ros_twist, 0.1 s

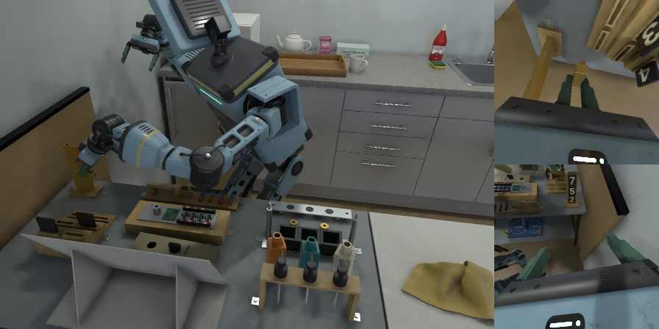R 317 -383 344, 62 45 -65, 73 -64 24, 110. L 666 52 169, 44 -41 -80, 68 73 0, 17. Base. Camera 744 1135 816, -46 -70 -55, -84 54 1

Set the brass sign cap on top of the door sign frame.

right_twist: {linear: {x: 0.000, y: 0.000, z: 0.000}, angular: {x: 0.00, y: 0.00, z: 0.00}}
right_gripper: {position: 0.110}
left_twist: {linear: {x: 0.002, y: -0.160, z: 0.170}, angular: {x: 0.07, y: 0.12, z: 0.00}}
left_gripper: {position: 0.000}
cmd_vel: {linear: {x: 0.000, y: 0.000}, angular: {z: 0.00}}
